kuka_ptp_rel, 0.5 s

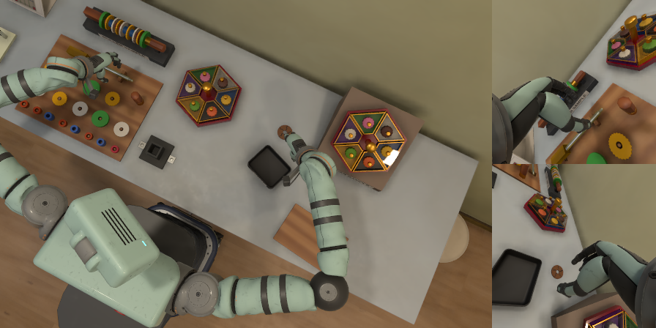R joints 103 87 -85 101 127 -55 1, 573 -262 166, 1 0 -100, 70 72 1, 29, tips 13 11 104, 13 68 105, 6 37 63. L joints 85 100 -66 118 97 -65 60, 532 332 165, 0 0 -100, -99 10 0, 45, tips 13 -10 105, 18 -68 105, 3 -68 105. Torso joints 150. Base. Camera 302 -224 1279, 15 5 -99, 46 -89 2

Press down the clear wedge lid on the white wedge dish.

R: PTP_REL {A1 -4.20, A2 9.63, A3 1.80, A4 1.86, A5 7.00, A6 -1.87, A7 -10.10}
L: PTP_REL {A1 0.05, A2 -0.11, A3 0.00, A4 -0.14, A5 0.06, A6 -0.09, A7 -0.04}
L: GRIP(45.2)
